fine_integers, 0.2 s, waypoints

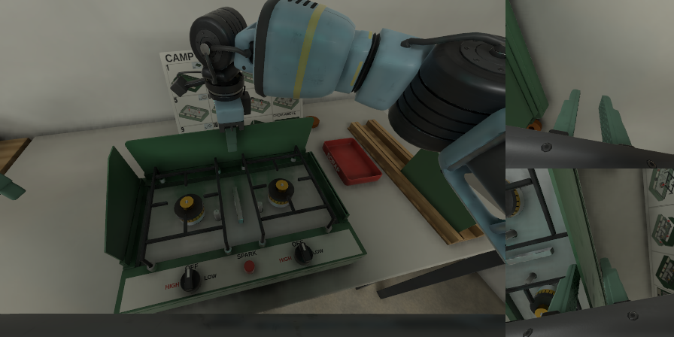R 534 51 1017, 2 1 -100, 98 21 2, 28. L 369 410 1057, 1 -1 -100, 21 98 0, 26. Base. Head 0 49. Camera 187 0 1320, 65 0 -76, 0 -100 0
53388,5143,101738,19651,24387,304,2830,36872,40968,105718,3349,31151,-86,2639,0,0,0,7,8567

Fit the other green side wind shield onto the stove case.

53393,5151,102494,19654,24405,263,2830,36913,40972,105708,3349,31149,-85,2639,10,0,3,26,8565
